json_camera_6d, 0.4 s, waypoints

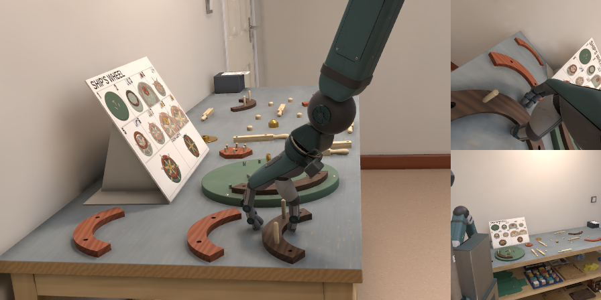R 86 128 1076, 13 92 37, -90 -5 43, 48, tips 15 15 124, 24 78 126, 6 79 125. Base. Camera 417, -7 -97 -25
{"arm": {"position": [0.086, 0.128, 1.076], "rotation": [-0.411, 0.389, -0.825, -0.903, -0.046, 0.428], "gripper": 0.048, "thumb": [0.015, 0.015, 0.124], "index": [0.024, 0.078, 0.126], "middle": [0.006, 0.079, 0.125]}, "base": [0.000, 0.000, 0.000]}

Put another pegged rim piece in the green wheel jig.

{"arm": {"position": [0.087, 0.129, 1.076], "rotation": [-0.409, 0.387, -0.827, -0.903, -0.040, 0.428], "gripper": 0.038, "thumb": [0.015, 0.020, 0.124], "index": [0.024, 0.073, 0.126], "middle": [0.006, 0.074, 0.125]}, "base": [0.000, 0.000, -0.001]}
